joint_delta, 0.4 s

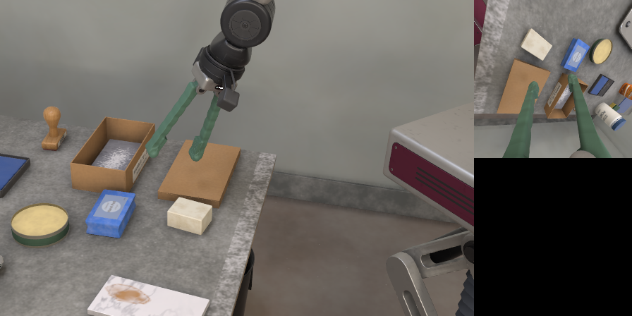R joints -44 44 0 120 -5 -9 56, 426 379 103, 28 29 -91, 8 94 33, 65. Torso joints 231. Camera -425 867 689, 69 -50 -52, -56 -83 5

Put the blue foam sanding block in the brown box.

R515528552380416664430512
